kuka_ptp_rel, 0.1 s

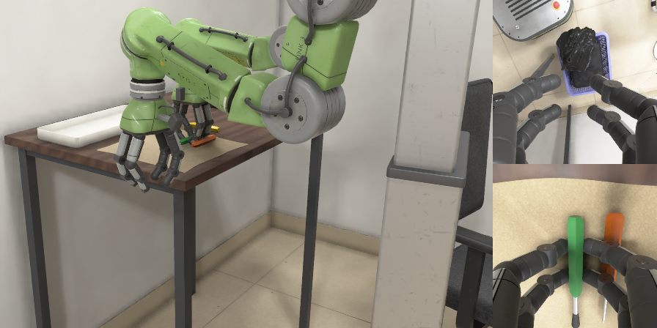R joints 15 1 27 66 39 -117 -145, 488 -309 16, 0 0 -100, -98 19 0, 11, tips 18 -13 146, 18 15 146, -18 14 146, -18 -13 146. L joints -12 -21 20 111 124 142 20, 349 139 72, 0 0 -100, 45 89 0, 28, tips 18 22 147, 18 -22 147, -18 -22 147, -18 22 147. Torso joints 842. Base. Camera -157 996 441, 33 -89 -32, -93 -36 3

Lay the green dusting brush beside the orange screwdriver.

R: GRIP(0.0)
R: SET_thumb({thumb_x 0.0, thumb_y -2.0, thumb_z 0.5})
R: SET_index({index_x 0.0, index_y 2.3, index_z 1.5})
R: SET_middle({middle_x 0.0, middle_y 2.2, middle_z 1.5})
R: SET_ring({ring_x 0.0, ring_y -2.2, ring_z 1.5})
L: GRIP(28.3)
